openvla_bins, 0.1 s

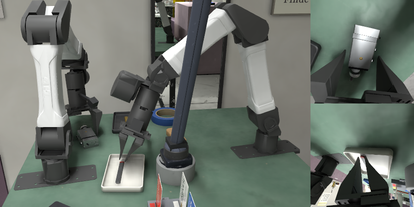R -86 146 832, -37 93 -4, 93 37 4, 13. L -224 99 962, 8 98 20, -89 16 -42, 75. Camera 1317, 0 -93 -37

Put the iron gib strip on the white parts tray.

130 127 128 128 129 127 146 128 126 126 126 128 128 254
